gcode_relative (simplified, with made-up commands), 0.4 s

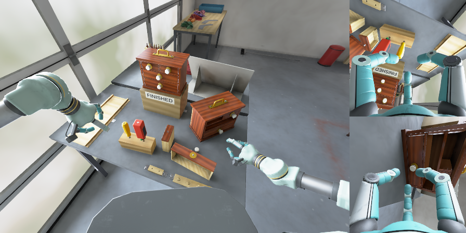R 480 -332 863, 82 34 -47, 57 -37 73, 41, tips 0 -28 147, 24 14 147, -25 14 146. L 486 269 1066, 28 -14 -95, -40 88 -25, 43, tips 0 30 132, 26 -14 132, -25 -15 132. Base. Head -4 47. Camera 105 -6 1509, 68 -5 -73, -7 -100 0

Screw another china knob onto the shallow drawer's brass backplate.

T1 G91 G1 X-6.5 Y26.7 Z13.6 A-22.7 B4.6 C14.3 S41.1
T2 G91 G1 X-0.4 Y0.0 Z0.2 A0.0 B0.0 C0.0 S43.0
